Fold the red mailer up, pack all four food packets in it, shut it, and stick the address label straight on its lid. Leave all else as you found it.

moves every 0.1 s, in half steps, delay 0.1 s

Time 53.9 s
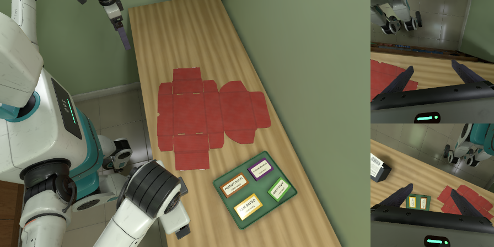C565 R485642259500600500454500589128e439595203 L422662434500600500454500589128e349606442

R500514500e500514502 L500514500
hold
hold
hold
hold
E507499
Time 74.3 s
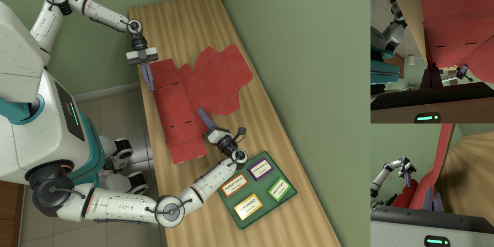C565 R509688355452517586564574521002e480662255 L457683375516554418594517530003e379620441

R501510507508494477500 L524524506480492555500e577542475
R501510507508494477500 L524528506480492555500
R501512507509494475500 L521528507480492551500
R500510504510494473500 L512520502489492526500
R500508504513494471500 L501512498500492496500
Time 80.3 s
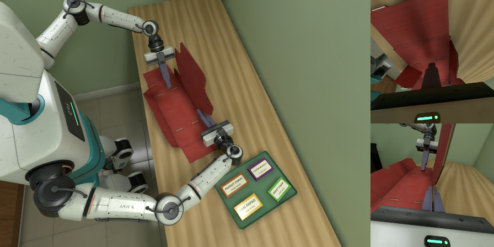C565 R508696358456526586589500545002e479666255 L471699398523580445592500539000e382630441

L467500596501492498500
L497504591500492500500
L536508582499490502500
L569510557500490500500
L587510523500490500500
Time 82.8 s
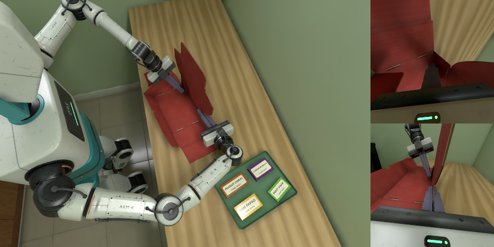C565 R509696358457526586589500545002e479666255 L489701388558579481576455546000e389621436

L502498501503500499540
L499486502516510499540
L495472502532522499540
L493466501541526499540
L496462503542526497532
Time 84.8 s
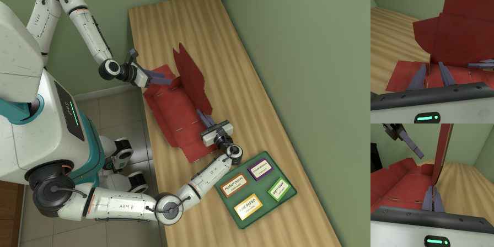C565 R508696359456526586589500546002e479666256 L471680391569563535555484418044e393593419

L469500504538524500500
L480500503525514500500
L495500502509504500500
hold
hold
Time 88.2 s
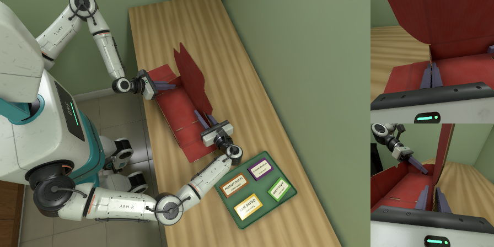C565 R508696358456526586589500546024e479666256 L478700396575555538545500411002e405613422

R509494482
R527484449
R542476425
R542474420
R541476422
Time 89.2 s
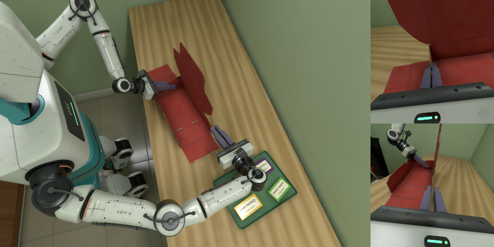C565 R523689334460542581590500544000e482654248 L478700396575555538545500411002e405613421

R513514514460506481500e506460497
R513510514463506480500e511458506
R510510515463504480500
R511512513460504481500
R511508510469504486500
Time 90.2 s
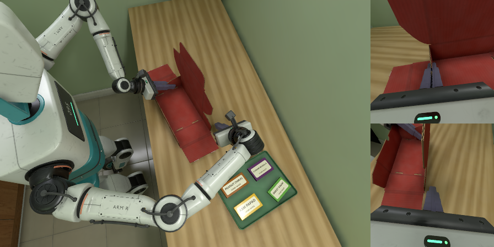C565 R527693338476579557592500539000e484641252 L478700396575555538545500411002e405613421

R485524524
R480536534
R480540537
R477530517
R468514488
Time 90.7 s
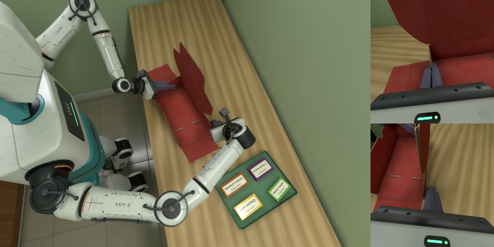C565 R522701345476579556592500539000e484645254 L478700396575555538545500411002e405613421

R463502471503502495500
R458502473507500486500
R449502485511500479500 L499500502500498500500
R442500499514500473500
R440502516511500470500
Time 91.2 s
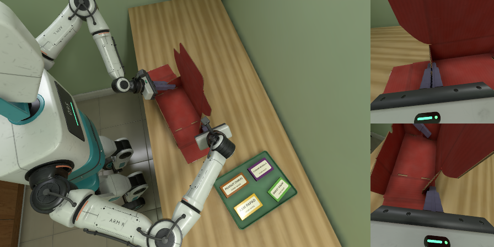C565 R510701340489577563591482537000e479646233 L478700396575555536543500410002e404613422

R446502533504500466500
R458498546502502467500
R470498552502504467500
R487498554499506472500
R501498557492506485500
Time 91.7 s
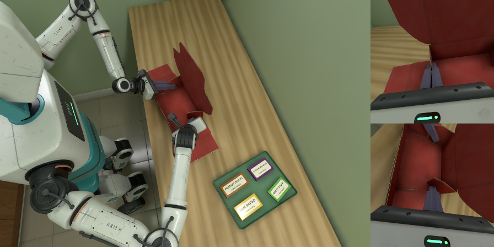C565 R501701352515576564583455534000e480644235 L478700396575555538545500411002e405613421

R514498550490506493500
R521500538493504496500e515488553
R517500523496502498500
hold
hold
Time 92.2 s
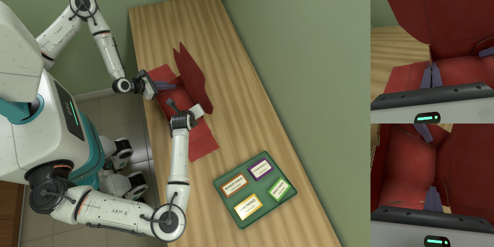C565 R504701360520579559582454534000e483642246 L478700396574555539546500411002e405613421

hold
R502500501500500500500
hold
hold
R496498498
R467494476501502507500
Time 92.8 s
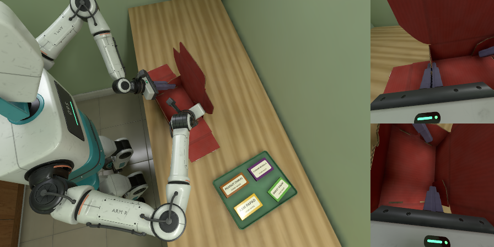C565 R504701360519579559582454534000e483642246 L478700396574555539546500411002e405613421

R438490451501504516500
R429490433499504520500
R438492424499502520500
R467496412499502520500
R499498404499502520500
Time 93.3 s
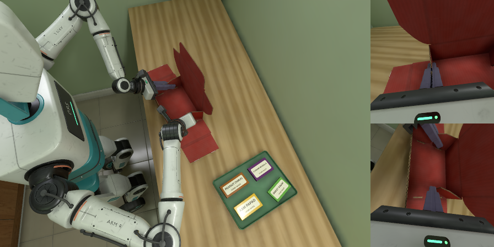C565 R490699345510581558589466531000e477641228 L478700396575555538545500411002e405613421

R522500403499504520500
R528502404497504519500
R514504405497502519500
R489506413499502520500
R453508439499504520500
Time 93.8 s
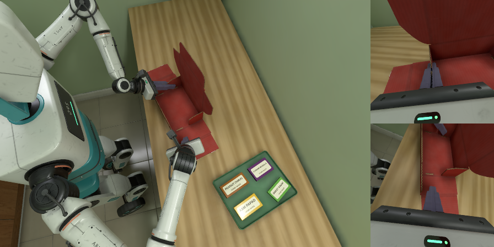C565 R493699319498582557594483529000e464640210 L478700396575555538545500411002e405613421

R425512474499504520500
R428512525497504519500
R451508562498502517500e542506545
R493504553499500511500e540500544
R528500524
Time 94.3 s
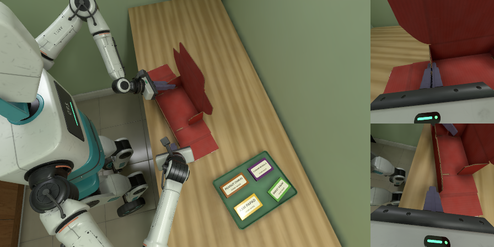C565 R478701322486581557597499526000e467640212 L478700396575555538545500411002e405613421

R544500519
R547500531
R540500544500496500500
R528500553500490500500
R513500557501482498500
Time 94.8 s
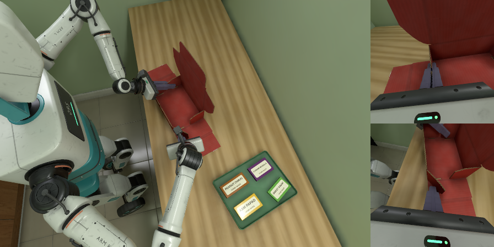C565 R489701330483581556596500529000e475642224 L478700397574555540547500412002e406613421

R498500555501474498500
R482500551501470498500
R469500545500470500500
R461500536500472500500
R455500526500474500500
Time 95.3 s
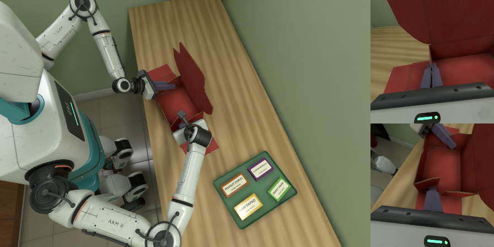C565 R485701344470581550586500552000e481644240 L478700396575555538545500411002e405613421

R454500514501484498500
R460500504
R474500498
R490494497
R504460500e502480501
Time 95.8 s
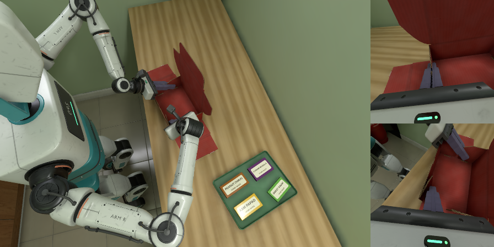C565 R476701346466581547580499560000e482644241 L478700396575555536544500410002e404613422

R518422500e504462505
R526404498
R527410492501500503516
R544442464504504505500
R562478433511510506500
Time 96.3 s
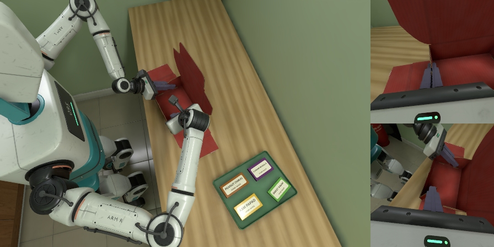C565 R482681345465580548580499559000e482636240 L478700396575555538545500411002e405613421

R571496417514512507500
R571500417511512508500
R569504421511512508500
R571512422512512507500e479510459 L500500500
R573526426512512507500e484510471 L498496499498500499500
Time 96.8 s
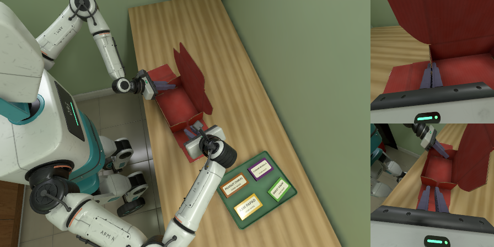C565 R500680323466572561587499550016e474640223 L478700396575555538545500411002e405613421

R573536430512512507500e491514484 L495494497496498498500
R569546434512512507500 L495492497495498497500
R565552442512512507500 L495488497495500497500
R544574460512512507500 L493488496495500497500
R521586482511510506500 L494490499495500497500
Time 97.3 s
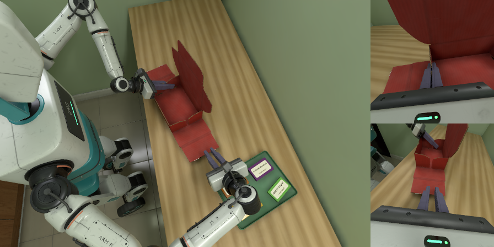C565 R519692305469561573592499540016e473647222 L477698396575555537546496411002e403612423

R508560493505506503500
R503520499 L498498499498500499500
hold
hold
R492500516
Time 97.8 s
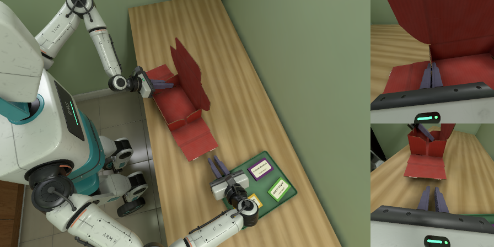C565 R520702303470557576593499537016e472650222 L476697395576555536546494411002e402612424

R483500532
R480500537
R484498535
R488490527
R491478518
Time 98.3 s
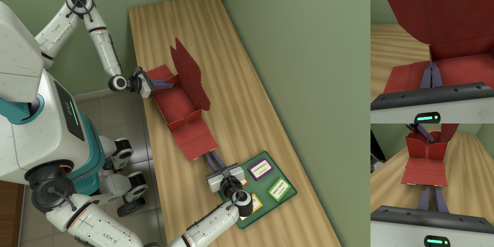C565 R516702311470558576593499537016e472650222 L476698395576555536546494411002e402612424

R493466512 L501502498
R494460511497502501500 L501508498504500502500
R493456514495506502500 L501510498505500503500
R491452518492510503504 L500510500505500503500
R490450524490516502500e498468487 L499508502505500503500
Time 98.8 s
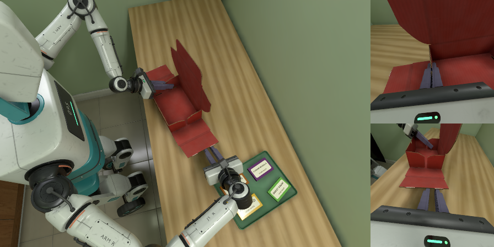C565 R514692315472560575594501534016e472646220 L477699395575555537546496411002e404613423

R490450528489520503508 L499508502507500504500
R489452533489526508500 L500506500
R487456538489532512510
R485460542489536517500
R483466545491536518506
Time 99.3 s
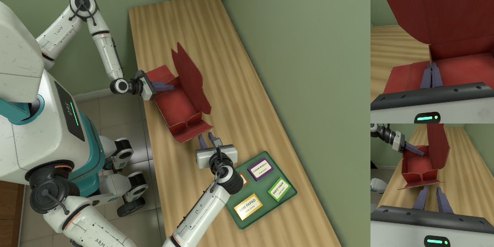C565 R511680324486567573599510510030e471639218 L477700395575555538546499411002e405614422

R482474547494538520500
R482480547496540520506
R483488545499538520500
R481494544501536519508
R486500535504532518500
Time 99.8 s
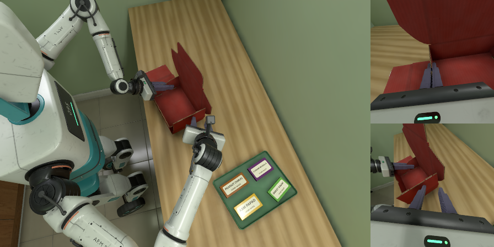C565 R507674337500569573593527475049e473635221 L477700395574555538546500411002e405614422

R491504529505528516507
R494510524506528514500
R495514522507530513505
R496516520508530511500e500494500
R494518520507530508503
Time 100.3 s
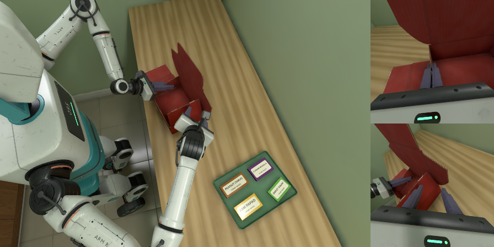C565 R504676344511565575578541453062e474634222 L476700396574555539547500412002e405614421

R494520520504530502500
R493520521500528496500
R496522520497528489500
R497524519494528486500
R499522515490528481500
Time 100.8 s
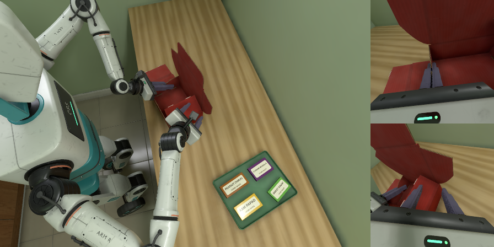C565 R502681349532564570565539435065e477635228 L476700396574555539547500412002e406614421

R501520512484526474497
R503522511481524472500e528502587
R503526508478522473490 L499500497
R502526505478520477500
R501526503483518482481 L500500500500500500500
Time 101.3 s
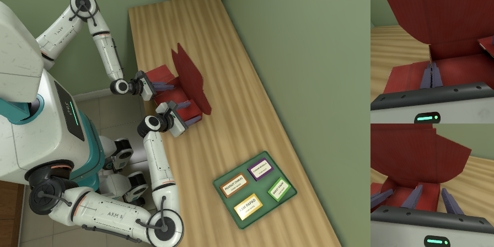C565 R502687352561562550555513417055e484636249 L476700395574555539546500411002e405614421

R503526499486516484500
R498534499489512490497
R501536498496506495500
R504540497
R505538496499500502500
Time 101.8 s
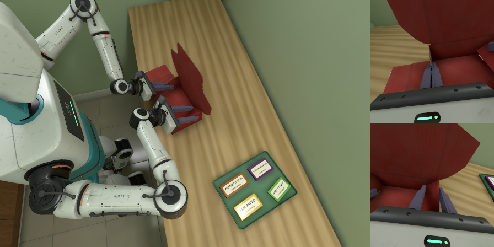C565 R503693352573557537546500411043e485641260 L476700395574555539546500411002e405614421

R507534495500500500500
R506524494
R506514492497500501460
R513510489498500499460e500492491
R515506485500500500460e499492484
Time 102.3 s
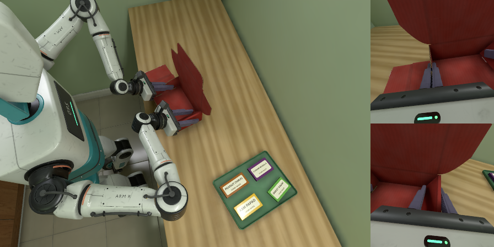C565 R503698351573558538546500411042e485642259 L476700395574555539546500411002e406614421

R515504485
R510500489499500497490
R508504493496502498490
R503506499496502500495
R503504499497502501495
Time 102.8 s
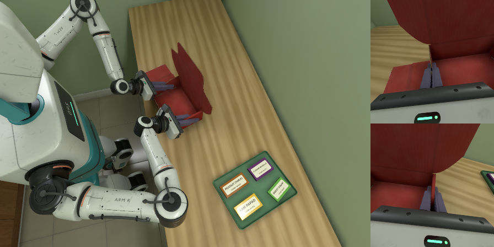C565 R505698349573557539547501412019e485642255 L476700396574555539547500412002e406614421

R503502499497502501481
hold
hold
R502502501500502500500
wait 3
R503506499500502500509
R504512497
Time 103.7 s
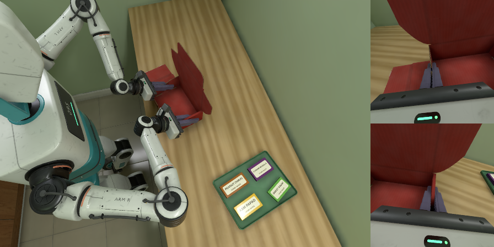C565 R505698349573557538547500412009e485641255 L476700396574555540547500412002e406614421

R505520496
R505530496
R505532496
R506526497 L502502496498502499522
R505512498
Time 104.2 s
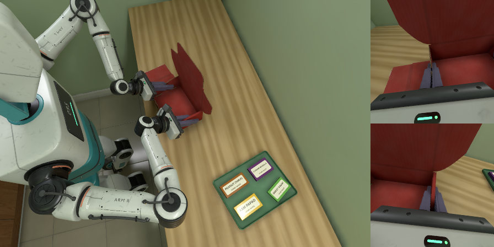C565 R505699349571559538547501412010e485642255 L476700396574555540547500412002e406614421

R504502500500502496490
R504500502
L502500496500502500500
L500500500
R502500501 L499494502
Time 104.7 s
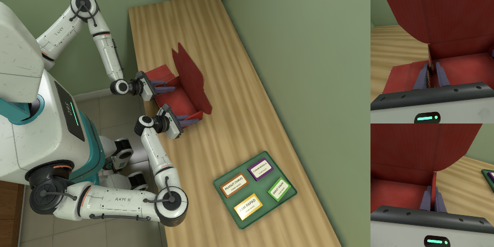C565 R505699349572558538546500411009e485642256 L476700395574555539546500411024e406614421

L491460500e481470506
L485422499e462440507
L481404497e452430506
L479410500500504500492e439438513
L471442521499520502500e399482558
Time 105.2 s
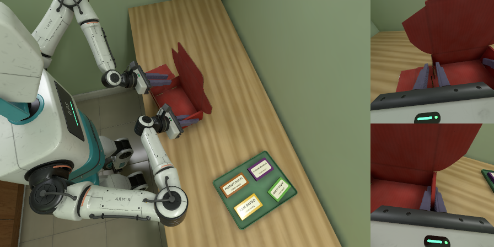C565 R505699349572558538546500411009e485642256 L472682395575554538545500411024e395600423

L461476540501536503500e354520592
L457492552500546500500e321534586
L460496551500548500500e310548565
L462498541499540502500e337560538
L467502532499532502500e373562519
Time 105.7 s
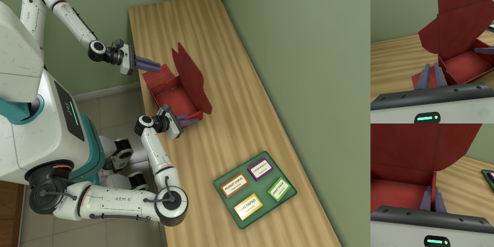C565 R505699349572558538546500411009e485642256 L462678407583556508509500400016e351610443

L468504526502530501500e392572508
L473506526502528501500e413576502
L481510528502526501500e441560496
L489512530502524501500e460542495
L490514531502524501500e472528494
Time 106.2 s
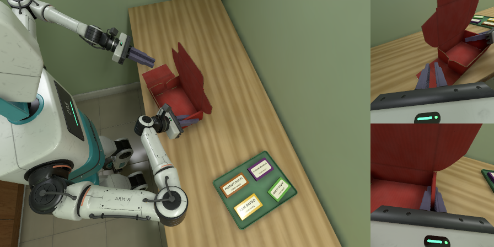C565 R505699349572558538546500411009e485642256 L456680414582556487484500401016e330627443

L490514531502524501500e484520496
L493514530500526500500e494514499
L495518531499528502500e507510504
L495518531502528501500
R503500499503500499500 L494524537502532501500
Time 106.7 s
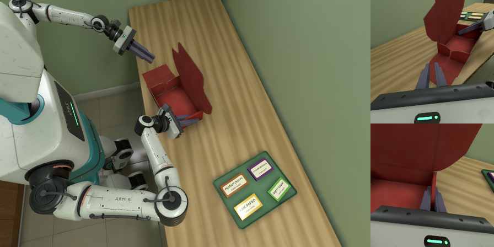C565 R505699349572558537546500411009e485642256 L454684423576557468461500408016e329631443

R503498499504502500500 L493528548502540501500e549502515
R501498498506500501500 L494536549500546500500e570502517
R501498498508500502500 L495546540500548500500e586506516
R502498496507500504500 L497554528500548500500
R502496496507500504500 L500566513502548501500
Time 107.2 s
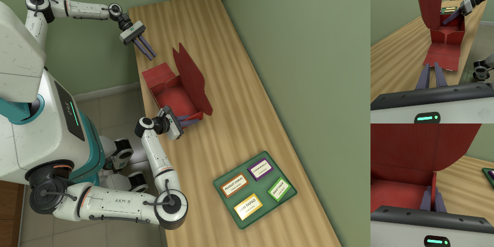C565 R506698348572557540546505411009e484643253 L452695434556557440427500432016e349632447

R500498500505500503500 L500554504502538501500
R500498500 L499526502500518500500
hold
hold
hold
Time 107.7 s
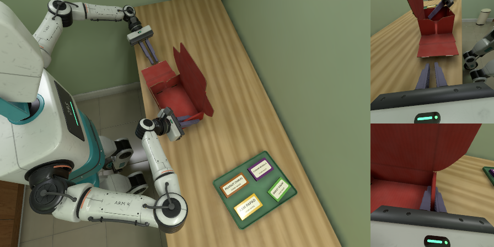C565 R506698348571557541546507411009e484643252 L452702435545557431416500445016e361636447

L511500488
L520500475
L526500468
L522500471
L516490479502500501500
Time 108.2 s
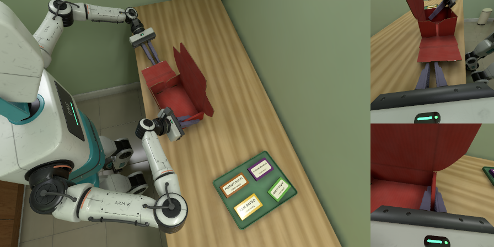C565 R506698348571557541546507411009e484643252 L457702429545557431416500445016e363636446

L510478485
R499500502498500499500 L507468486e498476499
R499502502496500498500 L507460488502500501500e494474499
R499504502495500497500 L509454487503494504500e487472500
R498502499493500496500 L511452483503488506503
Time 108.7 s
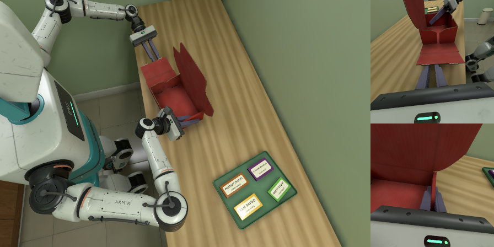C565 R506699348572557540545505411009e484643253 L459693425545559433417499444016e361630446

R498502499493500496500 L514450478503484511500
R500504500493498496500 L518452475502482513508
L522452471500474513500e486474497
R500502500496500498500 L524456467496468516505e481480497
L526460464493464517500e491474495
